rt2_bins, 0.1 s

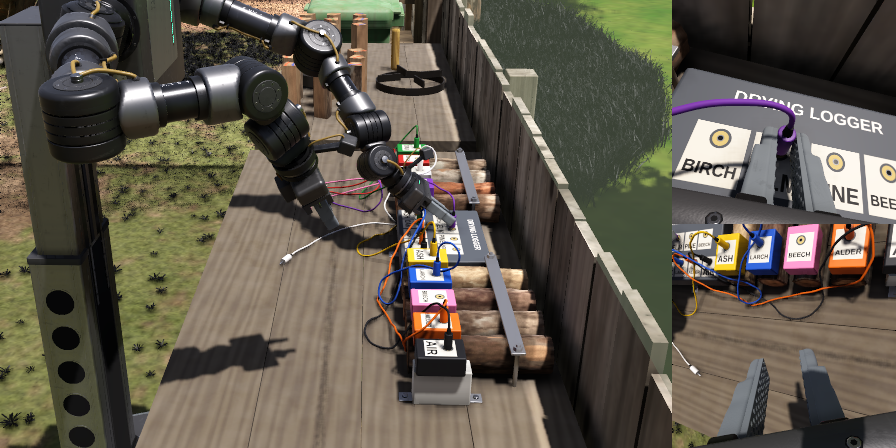R 477 -401 1145, 33 41 -85, 33 -89 -30, 27. L 728 68 933, 79 -1 -61, 0 -100 1, 13. Base. Camera 537 -1652 1701, -3 91 -42, 100 4 0

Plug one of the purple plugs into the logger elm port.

0 128 128 128 128 128 128 193 128 128 125 128 128 128 255 128 128 128
